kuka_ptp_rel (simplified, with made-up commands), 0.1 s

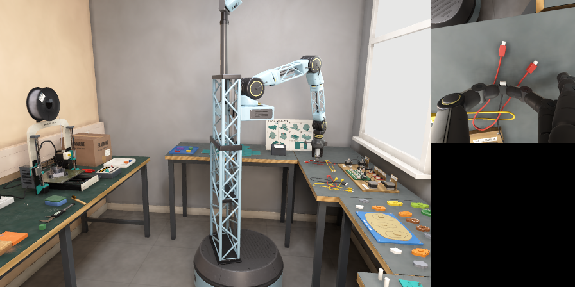R joints -15 67 4 97 -11 14 -33, 675 217 25, 2 3 -100, 49 87 4, 11, tips 0 -19 158, 30 112 167, 0 15 160, -30 117 163. Torso joints 739. Base. Camera -506 -1774 635, 19 96 -21, 98 -19 0

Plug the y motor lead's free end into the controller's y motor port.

PTP_REL {A1 -0.32, A2 0.89, A3 -0.17, A4 -0.55, A5 0.30, A6 -0.48, A7 0.56}
GRIP(0.0)
